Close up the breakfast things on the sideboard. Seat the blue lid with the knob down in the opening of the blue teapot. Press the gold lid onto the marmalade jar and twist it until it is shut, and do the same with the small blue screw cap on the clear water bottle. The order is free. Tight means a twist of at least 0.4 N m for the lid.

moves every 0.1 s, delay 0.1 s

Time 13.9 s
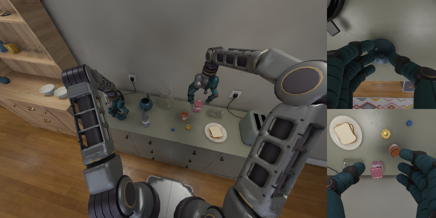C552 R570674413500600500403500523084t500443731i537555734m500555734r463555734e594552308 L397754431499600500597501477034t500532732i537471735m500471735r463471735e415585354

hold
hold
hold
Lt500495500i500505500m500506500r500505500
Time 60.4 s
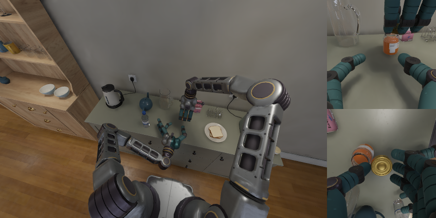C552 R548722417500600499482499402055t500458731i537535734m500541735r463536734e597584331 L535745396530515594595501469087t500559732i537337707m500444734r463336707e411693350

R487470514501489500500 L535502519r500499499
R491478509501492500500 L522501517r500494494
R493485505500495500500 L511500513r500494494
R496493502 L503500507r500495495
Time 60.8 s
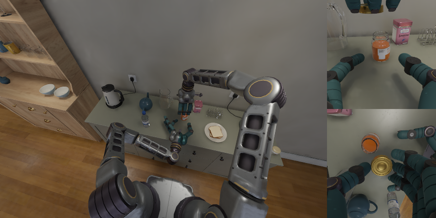C552 R543713422500600499494499400055t500458731i537535734m500541735r463536734e594583332 L546746404530516594595501469089t500559732i537336707m500443735r463339710e419695353

R498497500 Lr500494495
hold
Lr500496496
hold
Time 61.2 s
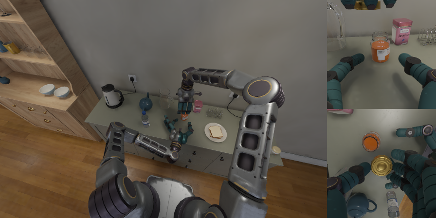C552 R543712422500600499495499400055t500458731i537535734m500541735r463536734e594583332 L546747404531516594595500468089t500559732i537336707m500443735r463335706e419694353

L500498499r500501501
hold
R499498500
hold
hold
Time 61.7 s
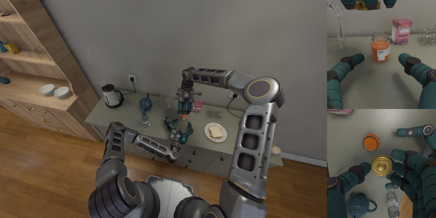C552 R543712422500600499495499400055t500458731i537535734m500541735r463536734e594583332 L546746404531516594595500468089t500559732i537336707m500443735r463336706e419694354

hold
L502500505
L504501513
L507502522
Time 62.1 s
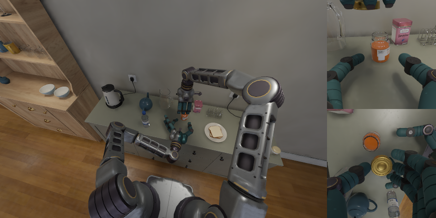C552 R543712423500600499495499400055t500458731i537535734m500541735r463536734e594583332 L546747406531516594595500468089t500559732i537336706m500443735r463336707e419694354

L509503527500500500500
L509503527
L508502525500500500500
L508502523
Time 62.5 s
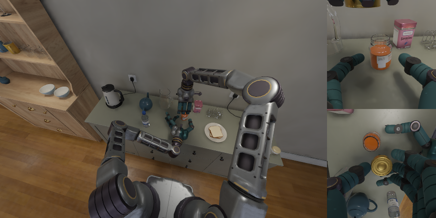C552 R543712422500600499495499400055t500458731i537535734m500541735r463536734e594583332 L550749417531515594595500469089t500559732i537336706m500443735r463336707e422692356

L508501521
L506501517
L504500512
L502499506
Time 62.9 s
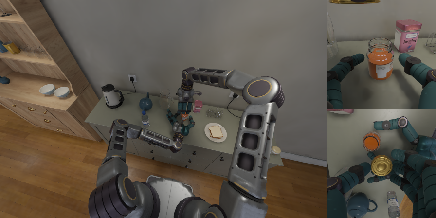C552 R543712422500600499495499400055t500458731i537535734m500541735r463536734e594583332 L553751426531515594595500469089t500559732i537336706m500443735r463336707e425691357

hold
hold
Lt500497500m500503500
Lt500495500m500505500
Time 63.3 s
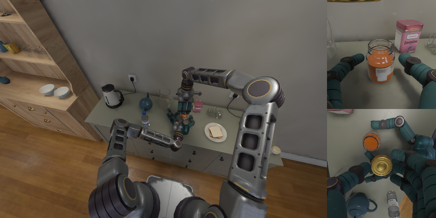C552 R543712422500600499495499400055t500458731i537535734m500541735r463536734e594583332 L553751427531515594595500469089t500559732i537336706m500443735r463336707e425691358

Lm500505500
Lt500495500m500505500
Lt500495500m500505500
Lt500495500m500505500
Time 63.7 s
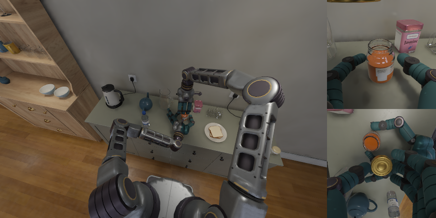C552 R543712422500600499495499400055t500458731i537535734m500541735r463536734e594583332 L553751427531516594595500469078t500555732i537336706m500448735r463336707e425691358

Lt500495500m500505500
Lt500495500m500501500
Lt500495500
Lt500495500
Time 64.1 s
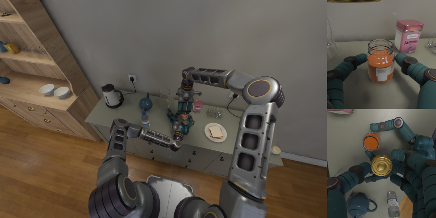C552 R543712422500600499495499400055t500458731i537535734m500541735r463536734e594583332 L553751427531516594595500469070t500549732i537336706m500451735r463336707e425691358

Lt500495500
Li500501501m500508498
Lt500488497i500507506m500523495r500505504
Rm500492498r500499500 Lt500479494i500510508m500536490r500510508
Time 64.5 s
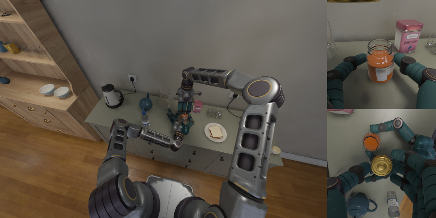C552 R543712422500600499495499400055t500458731i537535734m500541735r463536734e594583332 L553751427531516594595500469066t500546732i537338708m500452734r463337708e425691358

L500498499t500476492i500510508m500539488r500510508
Lt500475493i500510508m500539488r500510508
Lt500475493i500510507r500510507
Li500511507r500510507
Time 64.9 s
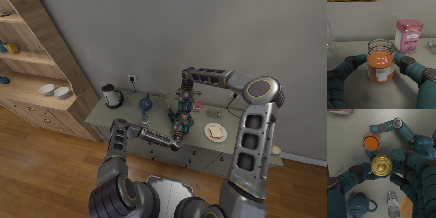C552 R543712422500600499495499400055t500458731i537535734m500541735r463535733e594583332 L553751428531516594595500469063t500545731i537350718m500453734r463350718e425691358

Li500511507r500511507
Li500511507r500511507
Li500511506r500511506
Li500511506r500511506
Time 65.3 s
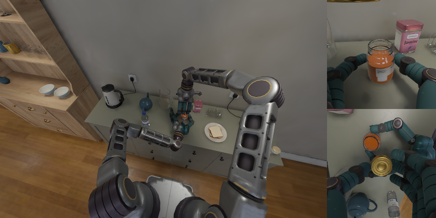C552 R543712422500600499495499400055t500458731i537535734m500541735r463535733e594583332 L553751428531516594595500469063t500545731i537364726m500453734r463363726e425691358

Li500511506r500510505
Li500508504r500509504
hold
hold
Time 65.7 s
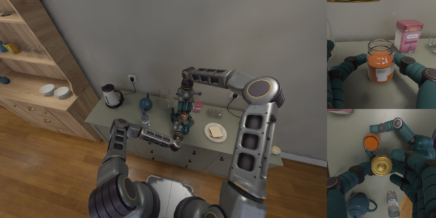C552 R543712422500600499495499400055t500458731i537535734m500541735r463535733e594583332 L553751428531516594595500469063t500545731i537375732m500453734r463375731e425691358

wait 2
R504504501
R508510505
R512516508
R513518510501500501500
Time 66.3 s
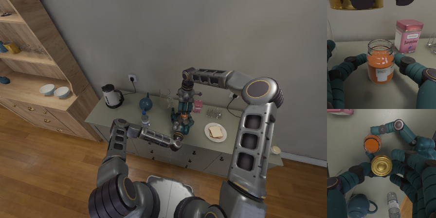C552 R545715424500600499495499400055t500458731i537535734m500541735r463535733e594586334 L553751428531516594595500469063t500545731i537375732m500453734r463375732e425691358

R514520511
R514520511
R512519509
R509516507
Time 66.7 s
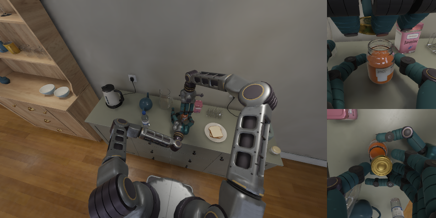C552 R550725429499600499495499400055t500458731i537535734m500541735r463535733e595594337 L553751427531516594595500469063t500545731i537375732m500453734r463375732e425691357

R506512504
R502508500
R500506499
R500504499
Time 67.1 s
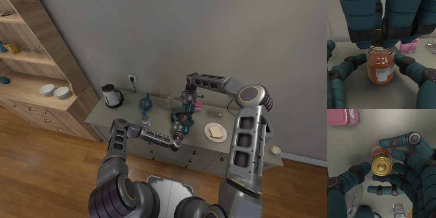C552 R552730431499600499495499400055t500458731i537535734m500541735r463535733e595597338 L553751427531516594595500469063t500545731i537375732m500453734r463375732e425691357

R500502499
hold
hold
hold
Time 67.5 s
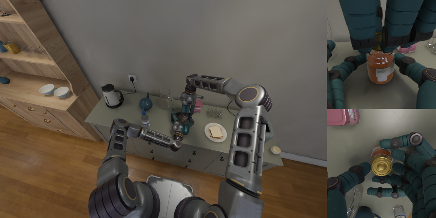C552 R553731431499600500495500400055t500458731i537535734m500541735r463535733e595597338 L553751427531516594595500469063t500545731i537375732m500453734r463375732e425691357

R500499498
R500500498
R500502498
R500502499
R500502499
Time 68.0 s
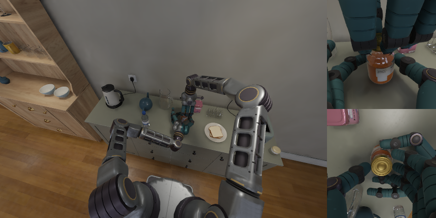C552 R552733431499600500495500400055t500458731i537535734m500541735r463535733e595598338 L553751427531516594595500469063t500545731i537375732m500453734r463375732e425691358

R500501499
R500501498
hold
R500500499
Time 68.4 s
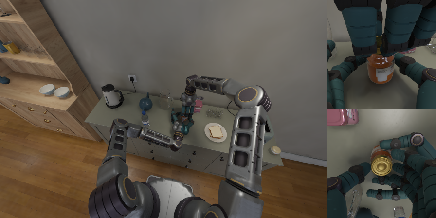C552 R553734431499600500495500400055t500458731i537535734m500541735r463535733e595599338 L553751427531516594595500469063t500545731i537375732m500453734r463375732e425691357

R500500499
R500501499
hold
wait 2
R500502498501502500500t500511498i500496499m500488497r500497499
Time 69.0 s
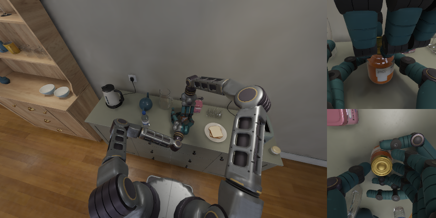C552 R553734431499600500495500400055t500458731i537535734m500541734r463535733e595599339 L553751428531516594595500469063t500545731i537375732m500453734r463375732e425691358

R500504498501504500500t500519495i500492498m500484496r500493498
R500506498500507500500t500522494i500491498m500482496r500491498
R500508498499511500500t500522493i500493498m500481495
R500509498499515500500t500521494i500495499m500479495r500495499
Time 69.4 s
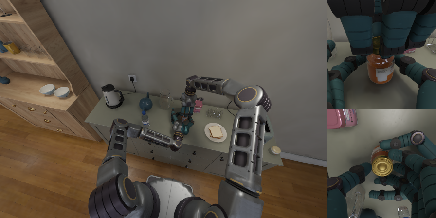C552 R553735432499600501484500401054t500461731i537527732m500543734r463527732e595599339 L553751428531516594595500468063t500545731i537375732m500453734r463375732e425691358

R500510496500520500500m500477495
R500509496500528500500t500521494m500480497
R500509495499537500500
R499509496499545500500
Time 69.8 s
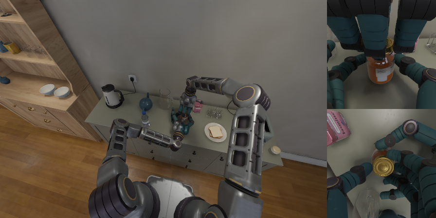C552 R553735432499600501446500416053t500463730i537524731m500545735r463526731e592596339 L553751428531516594595500468063t500545731i537375732m500453734r463375732e425691358

R498509495499550499500
R498509495499552499500
R497508496499552500500
R497508497499552500500
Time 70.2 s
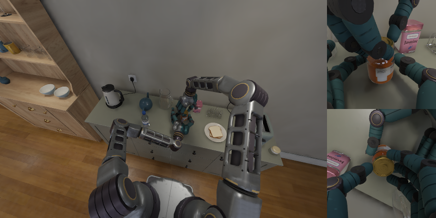C552 R553735432500600501403500476053t500463730i537524731m500545735r463526731e586591339 L553751428531515594595500469063t500544731i537375732m500453734r463375732e425691358

R497508498498552500500
R497508498499553500500
R497508499499554500500
R498508499499554500500
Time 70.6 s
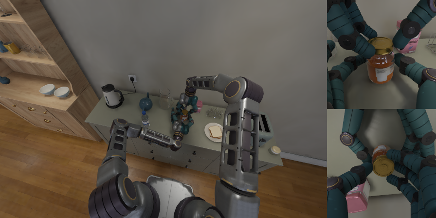C552 R553735431499600501415499553053t500464730i537524731m500545735r463526731e578587340 L553751428531515594595500469063t500544731i537375732m500453734r463375732e425691358

R498508500499554500500
R499508501500555500500e481505506
R500508501500555499500
R501508501500554499500
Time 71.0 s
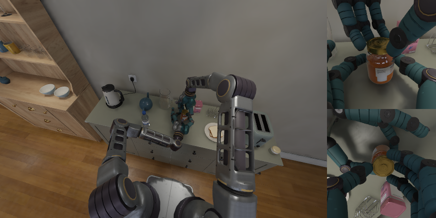C552 R552735431499600500481500598053t500464730i537524731m500545735r463526731e569584340 L553750429531515594595500468063t500544731i537375732m500453734r463375732e425690358

R501508501500554500500
R502508501500554500500
R504508501500553500500
R504507501500546499500
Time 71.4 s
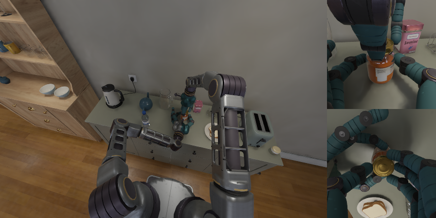C552 R551735431499600500557501582053t500463730i537524731m500545735r463526731e560583340 L553750428531516594595501468063t500544731i537375732m500453734r463375732e426690358

R505507500500536499500
R505508499500527499500
R505507499501522499500
R505507499500519499500
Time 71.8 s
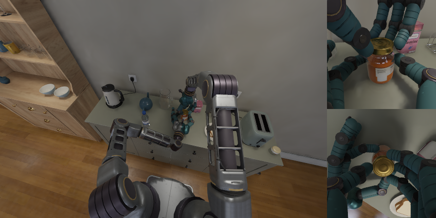C552 R551735431499600500587501549053t500463730i537524731m500545735r463526731e554583340 L554750428531516594595501468063t500545731i537375732m500453734r463375732e426690358

R506507499500518499500
R506507499500519499500
R506507498500519499500
R506507498500519499500
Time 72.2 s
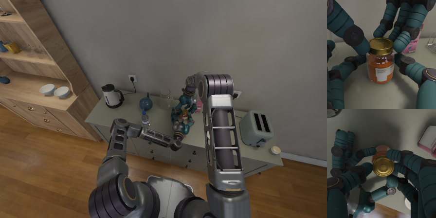C552 R551735432499600500597501523053t500463730i537524731m500545735r463526731e551583340 L554750428531516594595501468063t500544731i537375732m500453734r463375732e426690358

R506507498500519499500
R506507498500519500500
R506507498500519500500
R505507497500517499500
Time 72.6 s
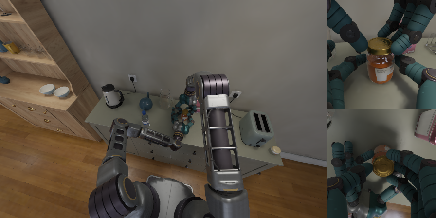C552 R551736432499600501600501497053t500463730i537524731m500545735r463527731e548583340 L554750428532515593594501467063t500544731i537375732m500453735r463375732e425690358

R505506497499512499500
R505506497499509500500
R501498499501498500500 L501498499500500500500
hold
